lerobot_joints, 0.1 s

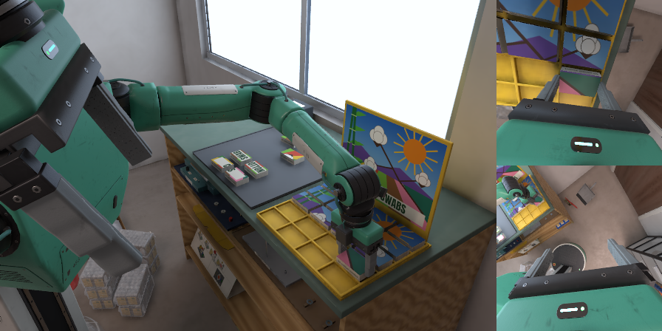R joints -1 122 46 114 -47 87 -151, 408 -299 520, 35 19 -92, 30 -95 -8, 110. L joints 82 31 -95 87 -101 79 -82, 657 144 37, 9 2 -100, 64 -77 5, 74. Torso joints 613. Base. Camera 537 -505 673, -15 84 -51, 99 15 -5
{"right_j1.pos": -0.8, "right_j2.pos": 122.2, "right_j3.pos": 45.6, "right_j4.pos": 114.0, "right_j5.pos": -46.8, "right_j6.pos": 86.8, "right_j7.pos": -150.8, "right_grip.pos": 100, "left_j1.pos": 82.4, "left_j2.pos": 30.8, "left_j3.pos": -94.6, "left_j4.pos": 87.2, "left_j5.pos": -101.2, "left_j6.pos": 79.0, "left_j7.pos": -82.4, "left_grip.pos": 68, "t1.pos": 612.7, "forward.pos": 0.0, "left.pos": 0.0, "turn_left.pos": 0.0}

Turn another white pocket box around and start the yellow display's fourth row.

{"right_j1.pos": -0.8, "right_j2.pos": 122.1, "right_j3.pos": 45.6, "right_j4.pos": 114.0, "right_j5.pos": -46.8, "right_j6.pos": 86.8, "right_j7.pos": -150.8, "right_grip.pos": 100, "left_j1.pos": 81.7, "left_j2.pos": 29.2, "left_j3.pos": -93.8, "left_j4.pos": 82.2, "left_j5.pos": -96.1, "left_j6.pos": 81.4, "left_j7.pos": -86.7, "left_grip.pos": 82, "t1.pos": 612.7, "forward.pos": 0.0, "left.pos": 0.0, "turn_left.pos": 0.0}
